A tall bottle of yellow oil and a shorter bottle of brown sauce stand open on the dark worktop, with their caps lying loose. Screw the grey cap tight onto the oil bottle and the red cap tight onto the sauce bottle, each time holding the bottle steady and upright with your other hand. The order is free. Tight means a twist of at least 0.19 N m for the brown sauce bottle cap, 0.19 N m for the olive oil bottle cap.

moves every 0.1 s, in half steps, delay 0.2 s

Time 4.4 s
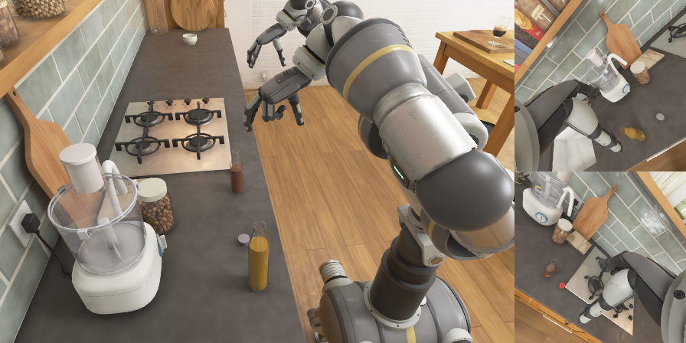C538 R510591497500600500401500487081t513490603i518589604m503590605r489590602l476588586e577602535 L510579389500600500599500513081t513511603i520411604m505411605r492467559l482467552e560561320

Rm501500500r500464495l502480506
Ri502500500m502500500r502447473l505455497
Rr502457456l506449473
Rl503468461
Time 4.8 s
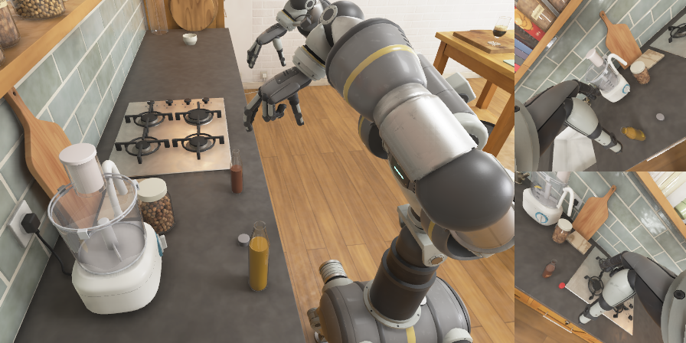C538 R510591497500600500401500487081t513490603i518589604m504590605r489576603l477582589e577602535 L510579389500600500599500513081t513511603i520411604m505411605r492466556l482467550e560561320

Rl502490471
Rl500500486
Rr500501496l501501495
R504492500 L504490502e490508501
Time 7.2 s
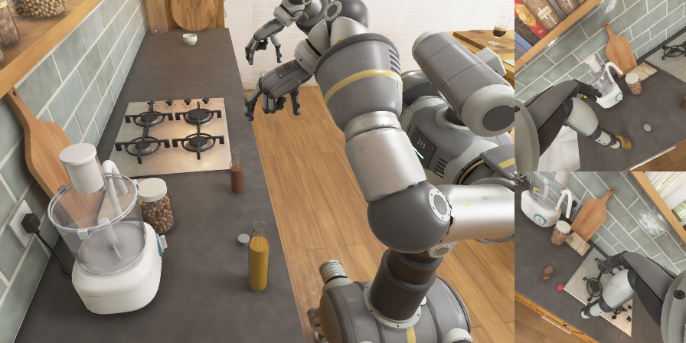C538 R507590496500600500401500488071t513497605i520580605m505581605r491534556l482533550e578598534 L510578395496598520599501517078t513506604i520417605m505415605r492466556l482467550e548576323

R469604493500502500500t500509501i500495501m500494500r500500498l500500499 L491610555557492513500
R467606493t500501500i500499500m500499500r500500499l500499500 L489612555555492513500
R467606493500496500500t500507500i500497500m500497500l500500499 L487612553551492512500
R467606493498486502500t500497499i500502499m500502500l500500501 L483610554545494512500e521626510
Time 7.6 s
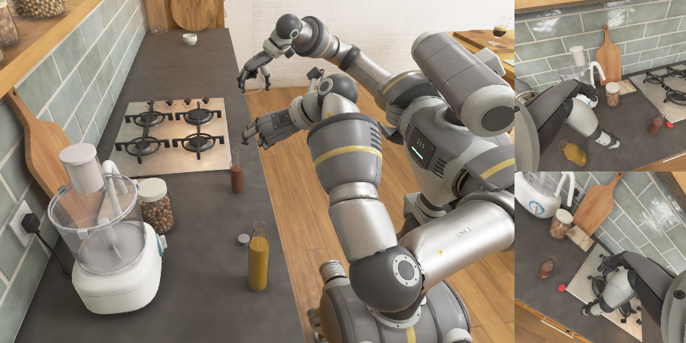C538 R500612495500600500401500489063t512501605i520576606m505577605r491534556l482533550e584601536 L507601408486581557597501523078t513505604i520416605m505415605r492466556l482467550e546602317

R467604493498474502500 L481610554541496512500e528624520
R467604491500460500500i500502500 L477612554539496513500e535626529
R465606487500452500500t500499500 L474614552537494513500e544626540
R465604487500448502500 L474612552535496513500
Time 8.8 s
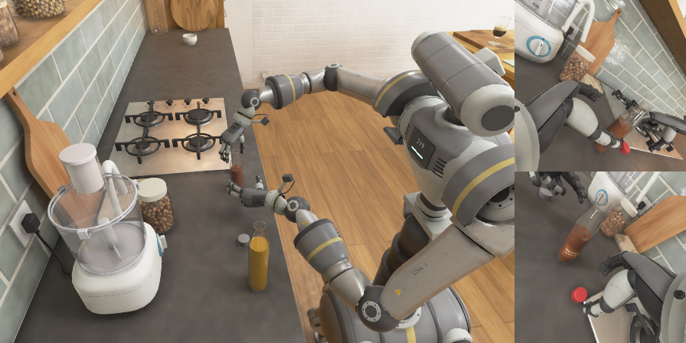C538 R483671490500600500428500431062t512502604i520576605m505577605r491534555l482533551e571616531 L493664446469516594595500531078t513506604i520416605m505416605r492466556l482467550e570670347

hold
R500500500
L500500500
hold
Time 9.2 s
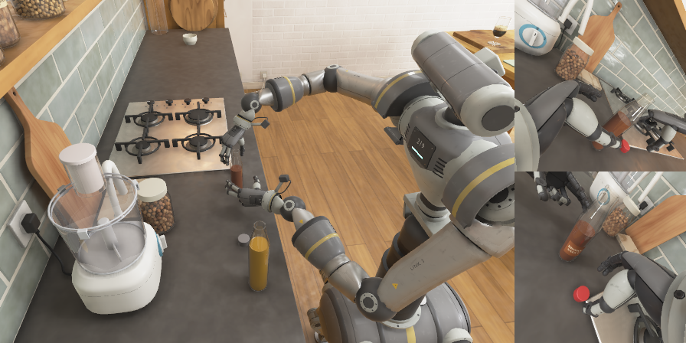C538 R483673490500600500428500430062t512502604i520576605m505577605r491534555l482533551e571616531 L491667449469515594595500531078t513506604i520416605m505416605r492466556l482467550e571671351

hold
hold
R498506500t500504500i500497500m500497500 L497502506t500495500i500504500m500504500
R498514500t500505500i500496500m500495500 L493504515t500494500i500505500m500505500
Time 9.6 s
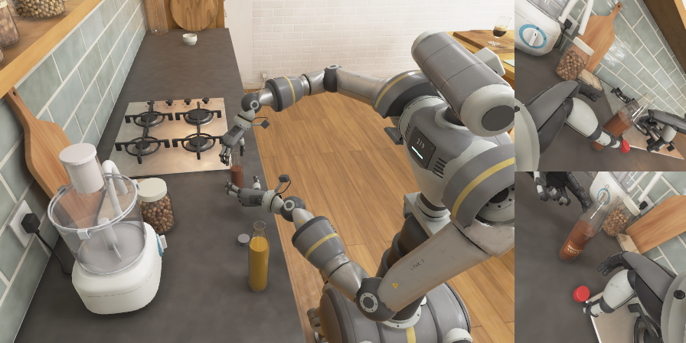C538 R483673490500600500428500431062t512502604i520576605m505577605r491534555l482533551e571616531 L491667449469515594595500531078t513506604i520416605m505416605r492466556l482467550e571671351

R498524500500500498500t500505500i500496500m500495500 L488508525t500494500i500505500m500505500
R498530502t500505500i500496500m500495500 L487510533t500495500i500505500m500505500e491498537
R498536502t500504500i500495500m500495500 L485508539t499494500i500505500m500505500e490494541
R498540502t500504500m500495500 L486508541t500494500i500505500m500505500e486490541
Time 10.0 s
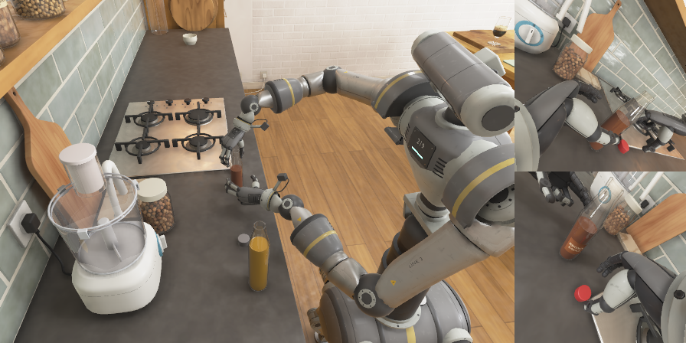C538 R482676490500600500428500431054t513506604i520573605m505572605r491534555l482533551e570617530 L490668452469515594595500531067t513500604i520421605m505420605r492466556l482467550e570671355

R500534500t500504500i500495500m500495500 L485508537t500494500i500505500m500505500e481484534
R500528500t500504500i500495500m500495500 L489508533t500495500i500505500m500505500e478482526
R500518500t500504500i500495500m500495500 L490504527t500495500i500505500m500505500e482484522
R500510500t500504500i500495500m500495500 L492504523t500496500i500505500m500505500e488488521
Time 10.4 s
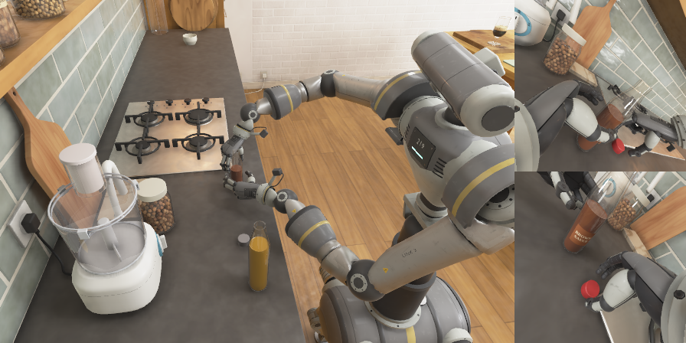C538 R482684490501600500428500431043t513511604i520568605m505566605r491534555l482533551e569620529 L487670461469515594595500531054t513493604i520427605m505426605r492466556l482467550e567669363

R500504500t500504500i500495500m500495500 L493502517t500496500i500505500m500505500e489490515
Rt500504500i500495500m500495500 L497502510t500496500i500505500m500505500e491490507
Rt500504500i500495500m500495500 L498502504t500496500i500505500m500505500e494494503
Rt500504500i500494500m500495500 Lt499500500i500505500m500505500e498498500
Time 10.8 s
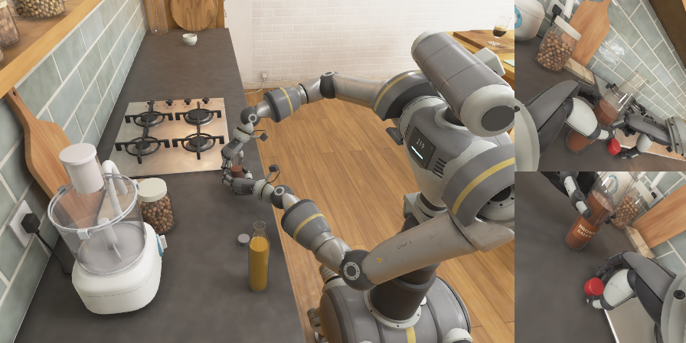C538 R482687490500600500428500431032t513516605i520561605m505560605r491534555l482533551e569621528 L485671466469515594595500531043t513488604i520433605m505432605r492466556l482467550e564666368

R500502500t500499500i500494500m500499500 Lt500501500i500505500m500505500
R500500500t500505499i500498499m500498499l500500499 Lt500502500i500505500m500505500
R500496500t501513497i499496498m500495498r500500498l500500498 Li500505500m500505500
R500490500t502519496i499495498m500493497l501500498 Li500506500m500503500
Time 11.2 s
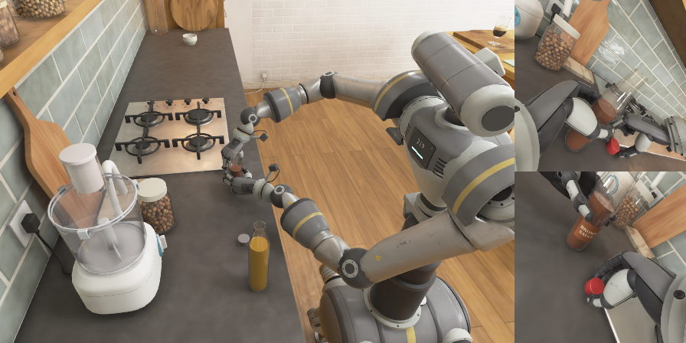C538 R482687490500600500428500431027t513517605i520556606m505556606r491534555l482533551e569621528 L485671467469515594595500531036t512487604i520439605m505438605r492466556l482467550e563665368

R500470500t501514497m500494498r500500497l501500498 Lt500498500i500501500m500501500
R500448500500496500500m500493497l501500498 Lt500490499i500503499m500503499r500500499l500500499
R496424498500484500500t501513497i499493498r500500498 Lt501482497i499505498m500506497r500500497l500500498
R490408499500468500500t501514497r500500498l500500498 Lt501480496i499508497m500508496l501500498
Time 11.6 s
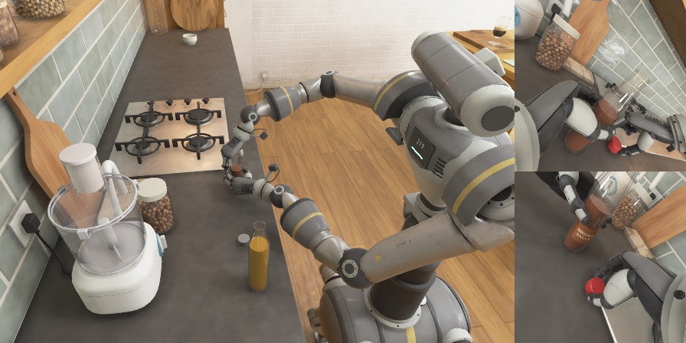C538 R482684490500600500428500431025t513519604i520556605m505556605r492534553l482533548e569620529 L485671467469515594595500531034t513489605i520444606m505442606r492466556l482467550e563665368

R484398497500444500500r500500498 Lm500508497r500500498l501500498
R480396496500426500500t501515496r500500498l500500498 Lt501482497i499509498m500509498r500500498l501500498
R475398492500414500500t501516496i499493498m500492497r500500498 Lt501482496r500500498
R475402492500406498500t501518495i499492498m500491497r500501498l500501498e397472425 Lr500500498l500500498
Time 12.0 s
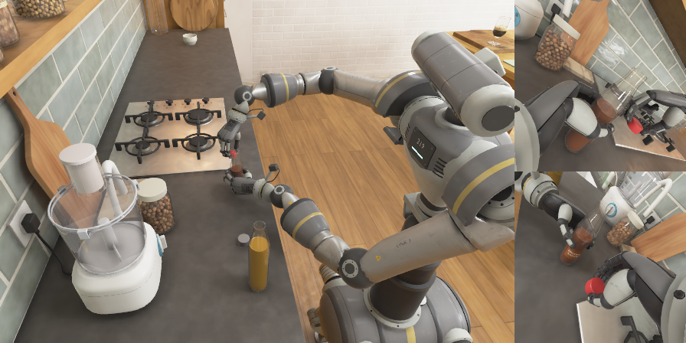C538 R480665490500600500447500415025t513519604i520556605m505556605r492533551l482533546e566617528 L485671467469515594595500531028t513485604i520445605m505443604r492466553l483467548e563665368

R482412483500404498500i499491498 Lr500500498l500500498
R492426475502408500500r500501499
R505452467502420500500r500501499l500501499 Lr500500498l500499498
R515474461502432500500e464470455
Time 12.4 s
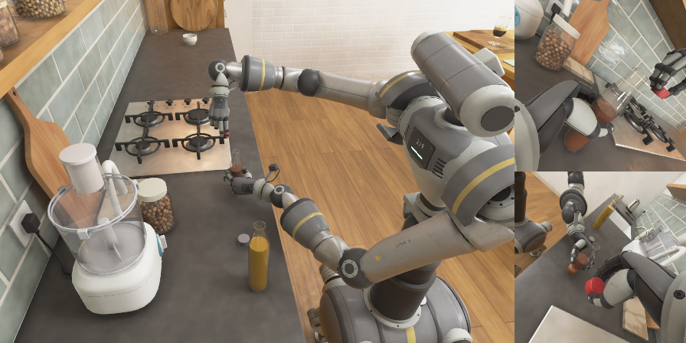C538 R475644488500600499512499401024t513519604i520556605m506556605r492534548l482534544e546612513 L485671467469515594595500531028t513484604i520445605m506444605r492466550l482467546e563665368

R522488454502434500500e479458472
R531494441500428500500e486448481 Lr499499499l500499499
R540500432500424498500r500501499e490450481
R537504441500434498500e490460483
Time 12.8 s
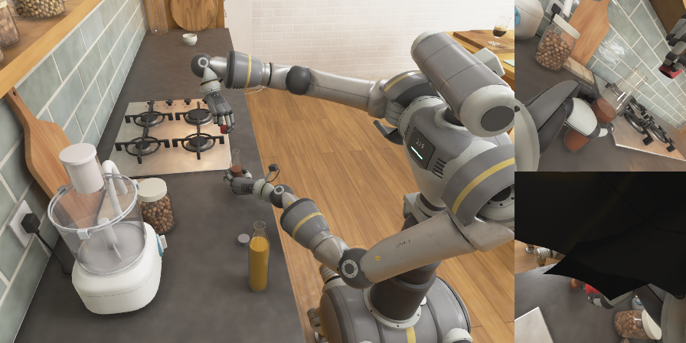C538 R478637479500600500563500422024t513519604i520556605m506556605r492535547l482535543e536605502 L485671467469515594595500531027t513484604i520445605m506444605r492466549l482466544e563665368

R526502456500450500500e495468484
R516504475500470500500e495482488 Lr500499499l500499499
R507500487500486500500e499488494
R504500496
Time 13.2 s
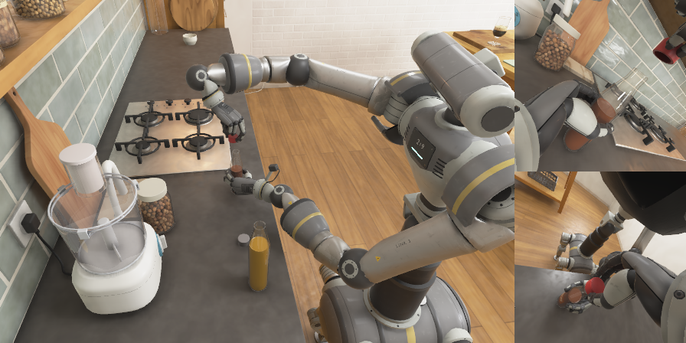C538 R485637467500600500592500461024t513519604i520556605m506556605r492536547l482535543e534595499 L485671467469515594595500531027t513484604i520445605m506444605r491465548l482465543e563665368

hold
hold
R500500500
hold
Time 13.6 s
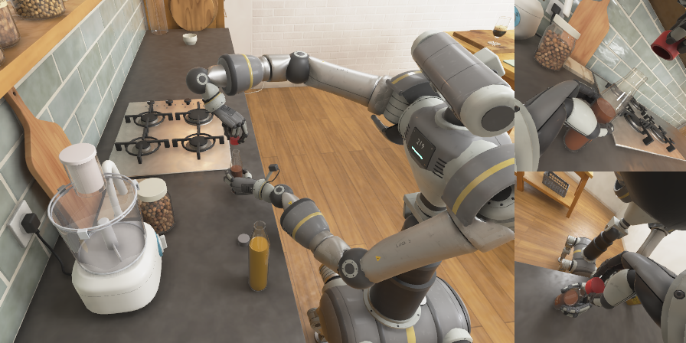C538 R486637465500600500594500467024t513519604i520556605m506556605r492536547l482535543e534594498 L485671467469515594595500531027t513484604i520445605m506444605r491464547l482465542e563665368

hold
hold
R500510500
R502520498
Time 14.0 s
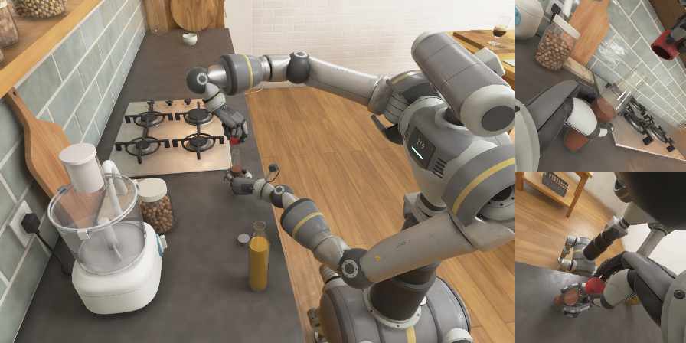C538 R486637465500600500594500466024t513519604i520556605m506556605r492536547l482535543e534594498 L485671467469515594595500531027t513484604i520445605m506444605r491464547l482465542e563665368

R502524498
R502524500500498500500t502518495
R502522500500496500500
R502518500500490500500
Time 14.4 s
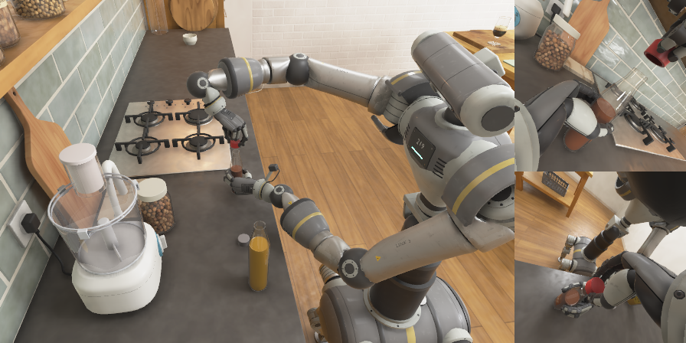C538 R486640465500600500594500466024t513519604i520556605m506556605r492536547l482535543e534596498 L485671467469515594595500531027t513484604i520445605m506444605r491464547l482465542e563665368

R500512500500480500500
R500508500500468500500e490490483
R500508500500456500500e490480479
R500506500500448500500e492474477
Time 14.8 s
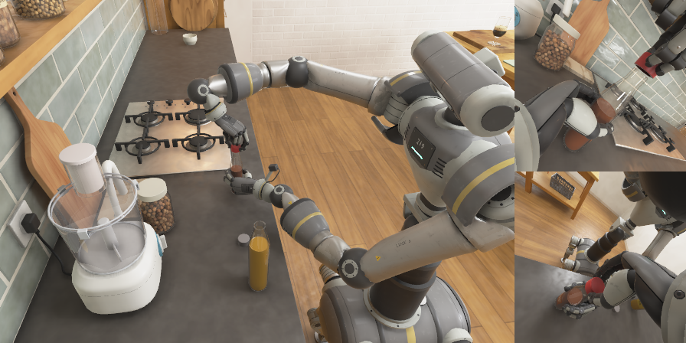C538 R487644465501600500597499474024t513519604i520556605m506556605r492536547l482535543e533597497 L485671467469515594595500531027t513484604i520445605m506444605r491464547l482465542e563665368

R500504500500444500500e494472478
R500504500500446500500
R500504500500456500500e497486488
R500504500500470500500
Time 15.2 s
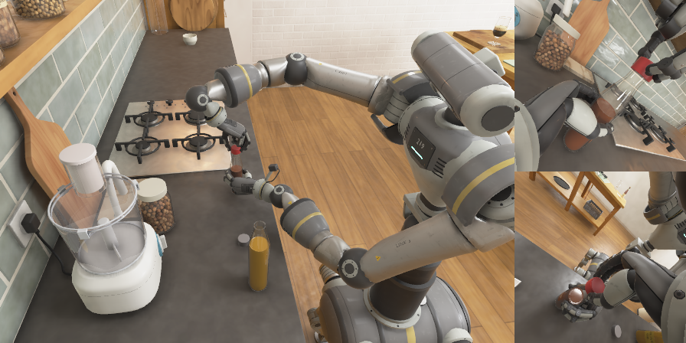C538 R486645465500600500599500511024t513519604i520556605m506556605r492536547l482535543e531592493 L485671467469515594595500531027t513484604i520445605m506444605r491464547l482465542e563665368

R500500500500484500500 Lt503483496m499509496r500499500
hold
R500500500
hold
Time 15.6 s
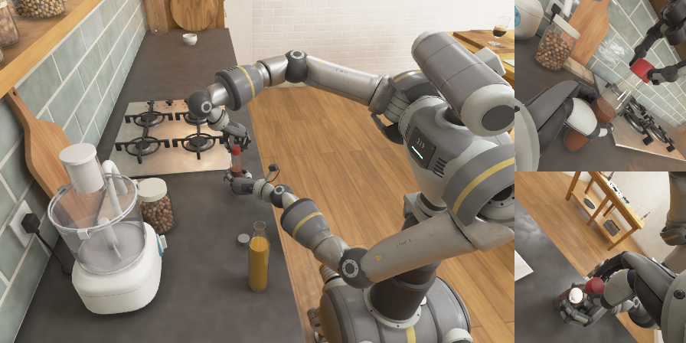C538 R487646465501600500594499535024t513519604i520556605m506556605r492536547l482535543e531590491 L485671467469515594595500531027t513484604i520445605m506444605r491464547l482465542e563665368

hold
R500504500t503522493i498489496m499488495 Lt502478494i499511496m499510496
R500508500500504500500t503523492i498488496 Lt502477494
R500510500500518500500 Lm500511496
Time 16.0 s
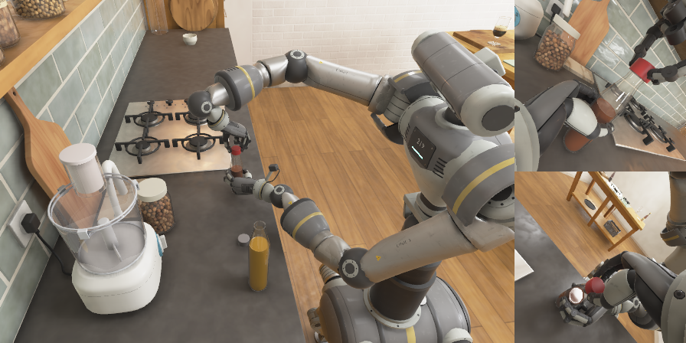C538 R487646465501600500594499535024t513519604i520556605m506556605r492536547l482535543e531590491 L485671467469515594595500531027t513484604i520445605m505444605r491464547l482465542e563665368

R500510500500538500500t502524493
R500508500500564502500e503508514
R500504500500586502500e512504527
R500504500500600500500
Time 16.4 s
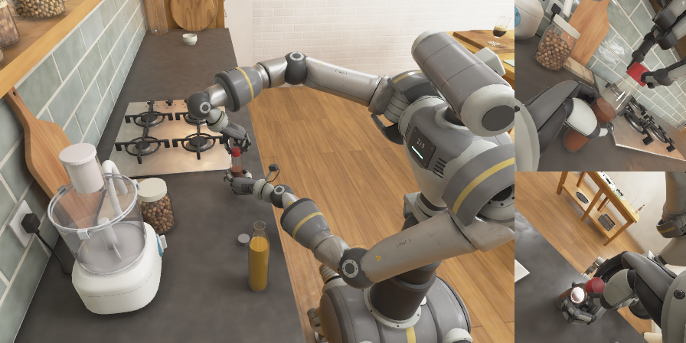C538 R487648465501600500598499521024t514520604i520556605m505556605r492536547l482535543e531592492 L485671467469515594595500531026t513483604i521446605m506444605r491464547l482465542e563665368

R498504500500604500500
R498504502500604500500e537504561
R500504502500602500500
R500504502500604500500e556496571
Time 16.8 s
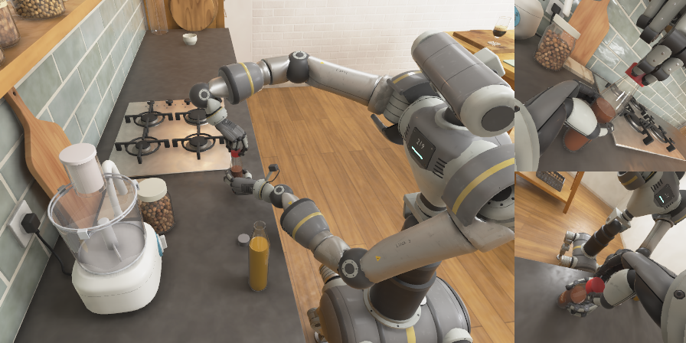C538 R486648465500600500589500454023t513520604i520556605m505556605r492536547l482535543e535594500 L485671467469515594595500531026t513483604i521445605m506444605r491464547l482465542e563665368

R498502502500604500500
R498502502500604500500
R500502502500602500500e565496559
R500502502498600502500
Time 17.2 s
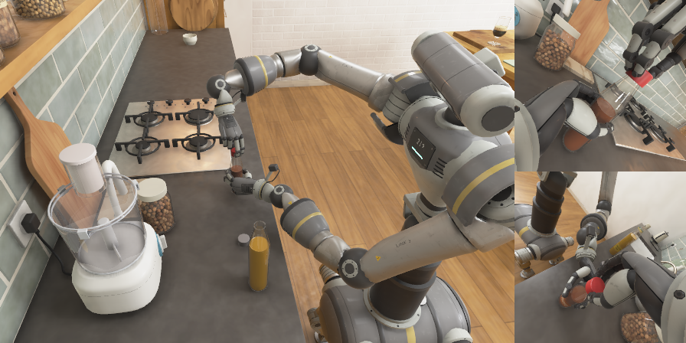C538 R486648465500600501532501405024t513520605i520556605m505556605r492536547l482535543e546593514 L485671467469515594595500531026t513483604i521445605m506444605r491464547l482465542e563665368

R500502500498594502500e556490539
R500502500500586500500
R500502500500578500500e532496519
R500502500500572500500e521506514
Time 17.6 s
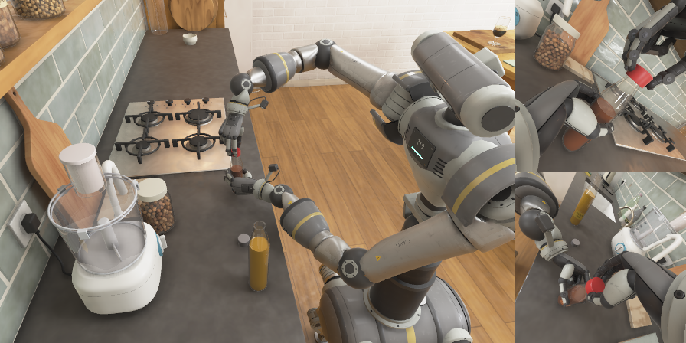C538 R486648465500600500459500409023t513520605i520556605m505556605r492536547l482535543e560592525 L485671467469515594595500531026t513483604i521445605m506444605r491464547l482465542e563665368

R500502500500570500500
R500502500500572500500
R500502500500576500500t501524492m500489496
R500502502500584500500e481504490
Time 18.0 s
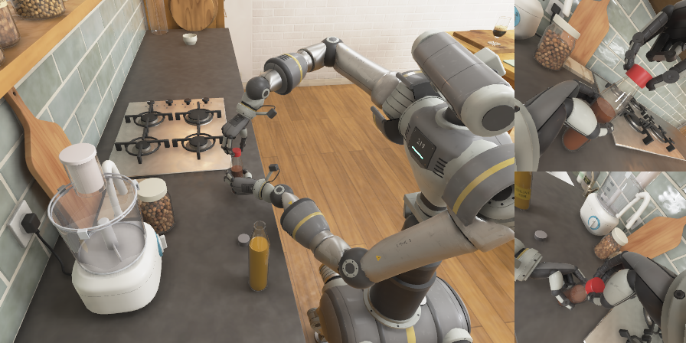C538 R486648465500600500418500443023t513520605i520556605m505556605r492536547l482535543e564592527 L485671467469515594595500531026t513483604i521446605m506445605r491464547l482465542e563665368

R500502502500592500500
R498502500500598500500
R500502500500602500500
R500502500500602500500e434478439 Lt504477494i498510497
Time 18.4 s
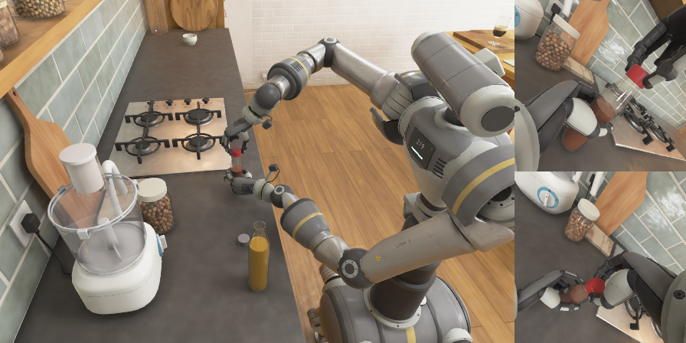C538 R486649465500600500400500501024t512520604i520556605m506556605r492536547l482535543e560591525 L485671467469515594595500531026t513483604i521446605m506445605r491464547l482465542e563665368

R500502500500602500500
R500502500500602500500e438484429
R500502500500600500500t504524492i498489497m499488495e446486432
R500502500502584500500
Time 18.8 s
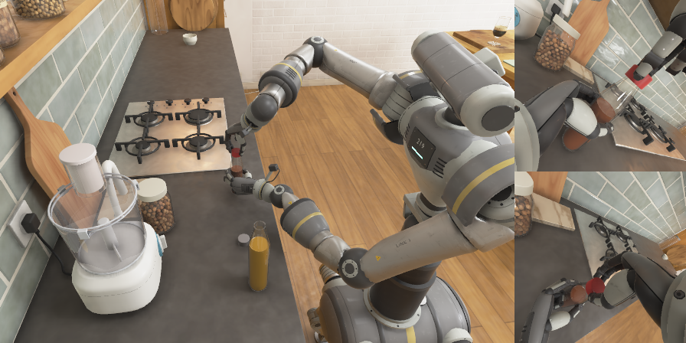C538 R486649465500600499428500570024t512520604i520555605m506556605r492536547l482535543e547588513 L485671467469515594595500531026t513483604i520446605m506445605r491464547l482465542e563665368

R502502500502560498500 L500498500500498500500
R502502502500534500500t508523492m499486495
hold
Rt511524492
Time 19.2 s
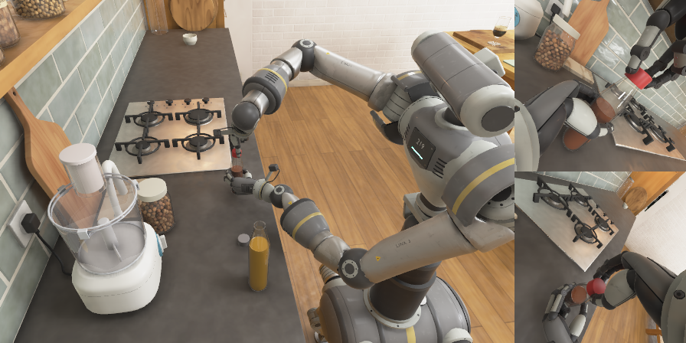C538 R486649465500600500481500598023t508520604i520555605m505557605r492536547l482535543e538586502 L485671467469515594595500531025t513483604i520446605m506445605r491463547l482465542e563665368

hold
Rt512524492
hold
R500502500500506498500t512530489i498488496m499484493
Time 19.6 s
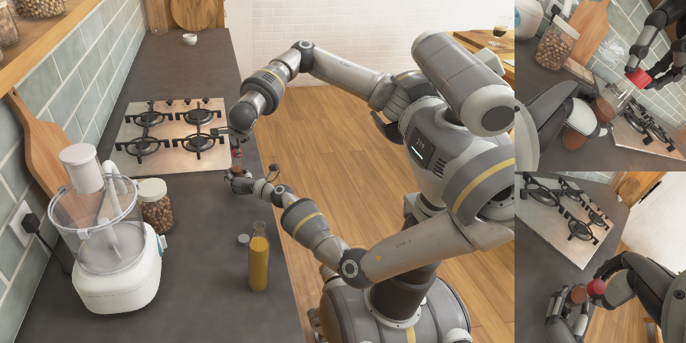C538 R486649465500600500486500599023t508520604i520554605m505557605r492536547l482535543e538587501 L485671467469516594595500531025t513483604i520446605m506445605r491463547l482465542e563665368

R500502500500516498500t512532487i498487495m499483492
R500502500500528500500
R502502500500544500500t513533486i498487495e488494477
R502502500500554500500e485484469
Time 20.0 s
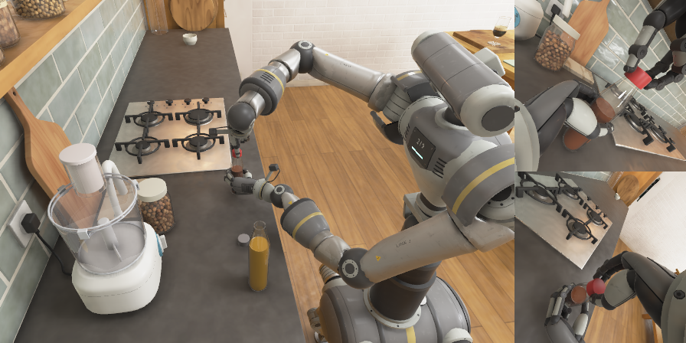C538 R486649465501600500491500600023t509520604i520554605m504556605r492536547l482535543e537587501 L485671467469516594595500531025t513483604i520446605m506445605r491463547l482465542e563665368

R500500500500546500500
R500500502500532500500
R500500502
R500500502500506500500t515533486i496487495m501484493
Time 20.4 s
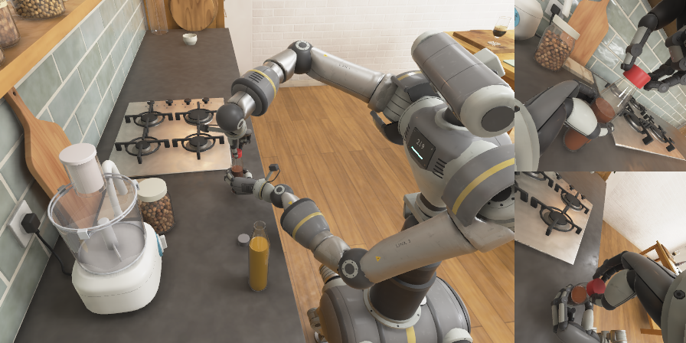C538 R487649465501600500523500597023t509520604i521553604m504556605r492536547l482535543e534585495 L485671467469515594595500531025t513484604i520447604m506446605r491463547l482465542e563665368

R500500500 L500500498
hold
hold
Rt515533486i497484495
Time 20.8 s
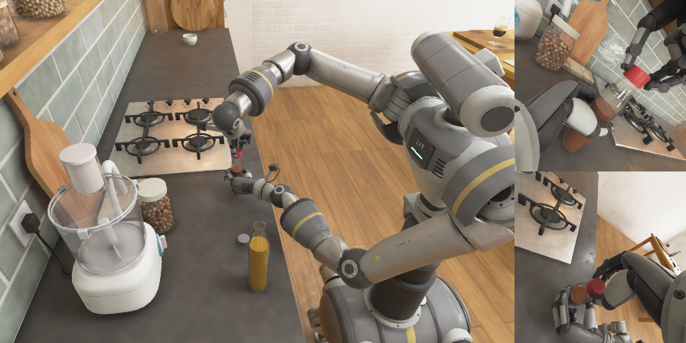C538 R487649465501600500529500596022t509520604i521554605m505556605r492536547l482535543e534586495 L485671467469516594595501531025t514484604i520447604m506446605r491463547l482465542e563665368

R500500502500506500500e500494496
R500502502500518500500e497488488
R498502500500530500500i497483494m499488495e494488482
R498502500500542502500
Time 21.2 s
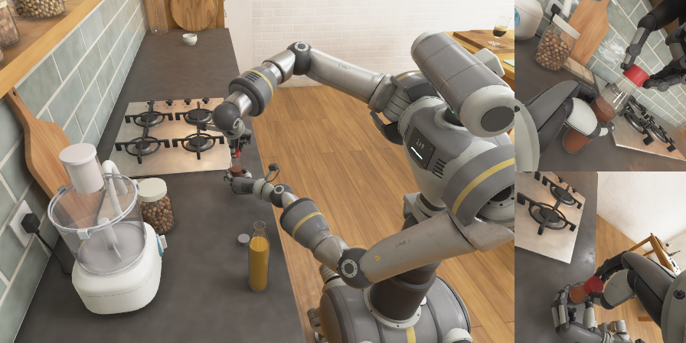C538 R487649465501600500530500595022t513520604i521556605m505553604r492536547l482535543e534585495 L485671467469516594595500531025t514483604i520446605m506446605r491463547l482465542e563665368

R498502502500544502500
R500502502500534500500e495500488 Lt501476493i499509498m499508496
R500502502500520500500
R498500500500510500500
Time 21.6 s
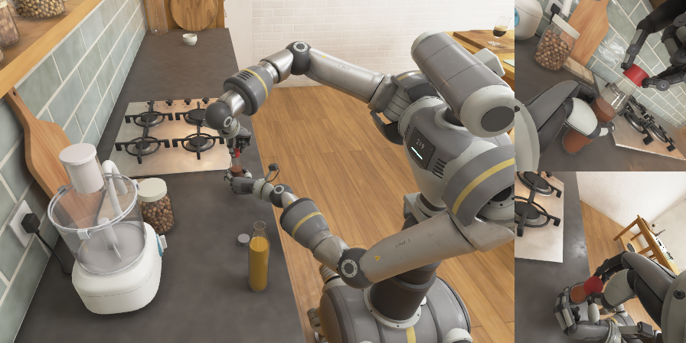C538 R487649465500600500553500585021t510521604i521555605m505553604r492536547l482535543e532585492 L485671467469516594595500531025t514484604i520446605m506446605r491463547l482465542e563665368

Rt517532485i496482493
R498502502
hold
hold
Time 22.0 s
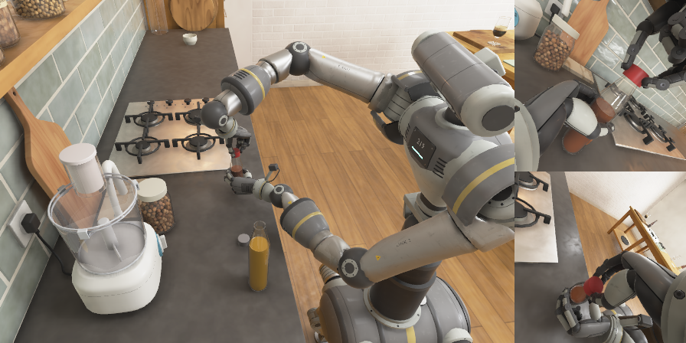C538 R487649465501600500560499580021t509521604i521555605m505553605r492536547l482535543e532584490 L485671467470516594595500531025t514484604i520446605m505446605r491463547l482465542e563665368

R500502502500500500500t512522493i497488496m500492497
R500502502500498500500t503505499i499497499m500498499
R500500502500494500500t500499500i500501500m500501500
R500500500500490500500
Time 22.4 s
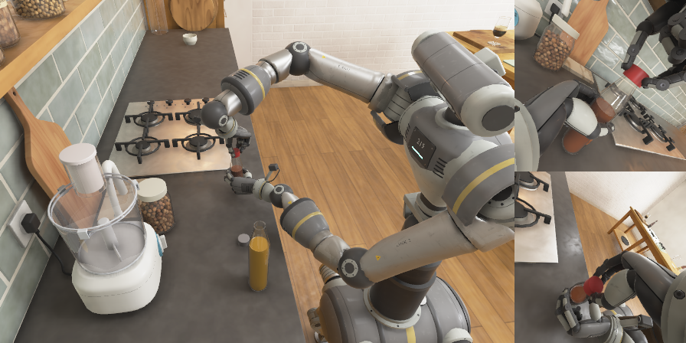C538 R487649465501600500559499581021t509521604i521555605m505553605r492536547l482535543e532584490 L485671467470516594595500531025t514484604i520446605m505446605r491463547l482465542e563665368

R500500500498486500500t502500500i500501500m500501500 Lt500477493
R498500500498482500500t502500500i500501500m500501500
R498500500500468500500t502498500i500504500m500504500e506486505
R498500500500450500500t504495500i500507500m500508500r500500502l500499502
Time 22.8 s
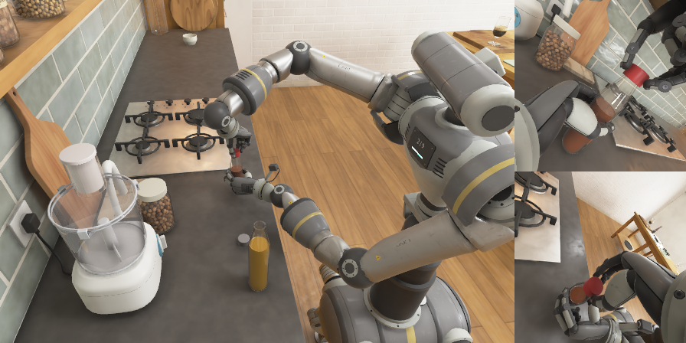C538 R487649465501600500553500585025t507518604i521557605m505554605r492536547l482535543e532584491 L485671467469516594595500532025t514483604i520446605m505446605r491463546l482465542e563665368

R500500502500432500500t505493500i499507500m500509500r500499503l501498503
R500500502500418500500t504496500r500498506l501498504
R500500500500414500500t502499500e527484538
R500500500500418500500t500501501
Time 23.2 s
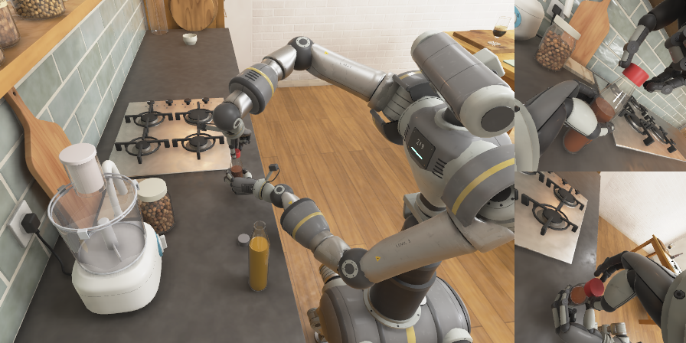C538 R486649465501600500520500598036t511513604i521563605m505562605r492535548l482534545e535581494 L485671467468516594595500532025t514483604i520446605m505446605r491463547l482465542e563665368

R500500498500436500500r500500502l500500501 Lt499477494
R500500500500458500500l500500501
R500500500500480500500t500501500r500500502l500500501
Rl500500501
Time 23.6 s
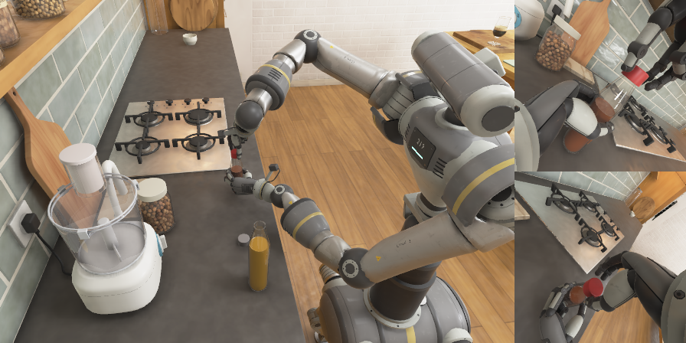C538 R486649465501600500462500593040t513513605i520565605m505565605r492534553l482533547e541579503 L485671467468515594595500532025t514483604i520446605m505446605r491463547l482465542e564665368

Rl500500502
R500500500498500500500
hold
R500500500500500500500
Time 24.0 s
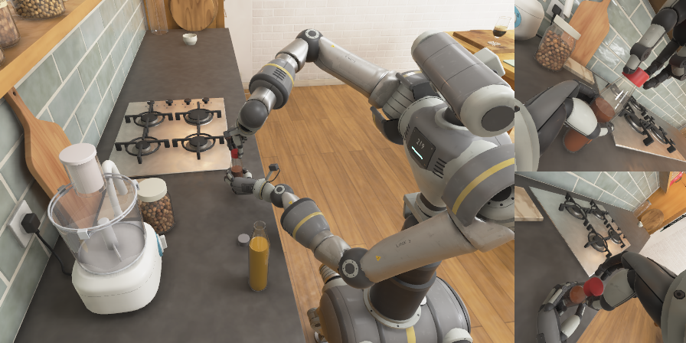C538 R486649465500600500454500589039t513513605i520565605m505565605r492534555l482533549e542579504 L485671467468515594595500532025t514483604i520446605m505446605r491463547l482465542e564665368

Rt500502500i499498500m500499501
R498500498500492500500t500505500i499495500m500496501
R498500498500484500500t500505500
R498500498500482500500t500505500i500495500m500494500
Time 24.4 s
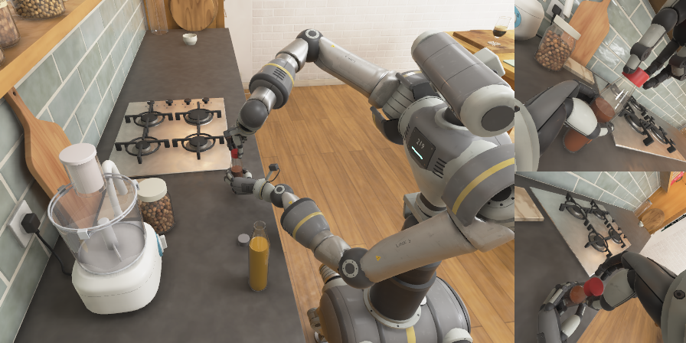C538 R486649465500600500454500589038t513514605i520564605m505564605r492534555l482533550e542579505 L485671467468515594595500532025t513483604i520446605m505446605r491463547l482465542e564665368

R498502498500484500500t500499500i500495500m500494500e508516517
R498502500500490500500i500495500m500494500
Ri500495500m500494500e501518508 Lt498477493
Ri500495500m500499500
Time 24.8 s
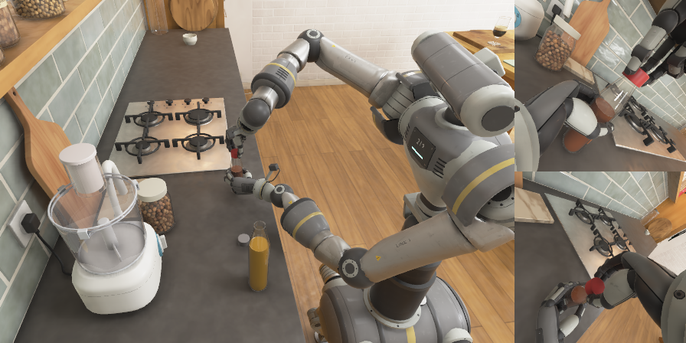C538 R486649465500600500443500582029t513517605i520558605m505558606r492534555l482533550e543581507 L485671467468515594595500532025t513483604i520446605m505446605r491463547l482465542e564665368

R502500498500504500500i500497500m500501499
R500500498500518500500t501515497i499495498m500494497l500500499
R500500500500534500500t502527493i499490496m500487495r500500498l501500498
R500500500500550500500t503527492i499489496
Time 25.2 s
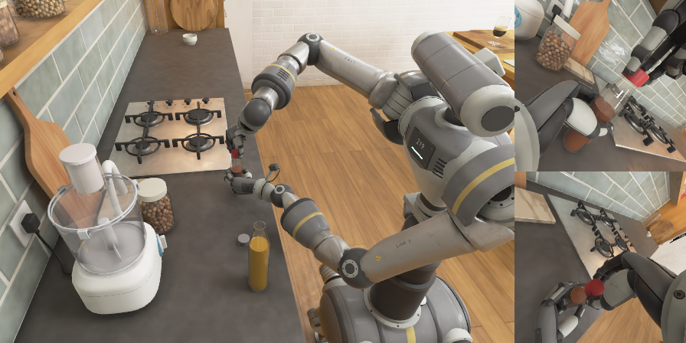C538 R486649465500600500443500582028t513514605i520554606m505555606r492534555l482533550e543583508 L485671467468515594595500532025t513483604i520446605m505445605r491463547l482465542e564665368

R500500500500562500500t504524493r500500497l501500498e472494458
R500500500500566500500t507526492i498488496m498486494l501500498
R500500500500564500500t510529490i497487495m498484492r500500498
R500500500500552500500t514531489i497487495m498483492r500500498l500500498e484502473
